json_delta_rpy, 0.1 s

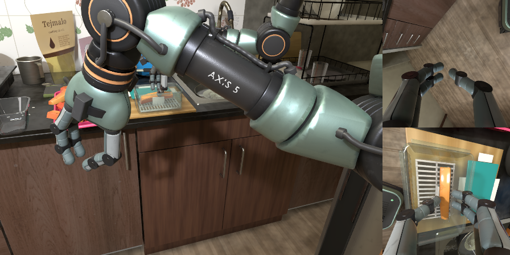R 522 -345 896, 23 -21 -95, 50 -81 30, 20, tips 0 -19 145, 12 18 146, -12 17 147. L 503 261 998, 41 -12 -91, -87 25 -42, 9, tips 0 13 145, 12 -13 147, -12 -13 147. Base. Camera 305 598 1238, 8 -89 -46, -99 -11 3

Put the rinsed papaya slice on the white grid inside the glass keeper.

{"right": {"middle": {"middle_x": 0.0, "middle_y": 1.6, "middle_z": 0.1}}}
